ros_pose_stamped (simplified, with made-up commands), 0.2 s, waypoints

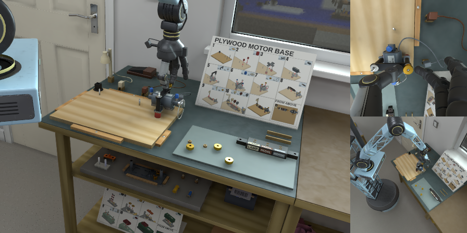R 622 340 117, 4 4 -100, 70 71 6, 29, tips 0 -27 175, 30 96 175, 0 25 178, -30 95 176. Base. Camera 206 -774 615, 33 81 -48, 94 -33 8
pose: {position: {x: 0.6218, y: 0.3396, z: 0.1165}, orientation: {x: 0.378, y: 0.925, z: 0.025, w: 0.012}}
gripper: {position: 0.0292}
thumb: {thumb_x: 0.0000, thumb_y: -0.0274, thumb_z: 0.1747}
index: {index_x: 0.0303, index_y: 0.0957, index_z: 0.1754}
middle: {middle_x: 0.0000, middle_y: 0.0251, middle_z: 0.1780}
ring: {ring_x: -0.0303, ring_y: 0.0951, ring_z: 0.1763}
base: {forward: 0.0000, left: 0.0000, turn_left: 0.000}

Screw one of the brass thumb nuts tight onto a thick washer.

pose: {position: {x: 0.6216, y: 0.3388, z: 0.1298}, orientation: {x: 0.378, y: 0.925, z: 0.025, w: 0.012}}
gripper: {position: 0.0407}
thumb: {thumb_x: 0.0000, thumb_y: -0.0359, thumb_z: 0.1757}
index: {index_x: 0.0303, index_y: 0.1107, index_z: 0.1674}
middle: {middle_x: 0.0000, middle_y: 0.0291, middle_z: 0.1780}
ring: {ring_x: -0.0303, ring_y: 0.1116, ring_z: 0.1668}
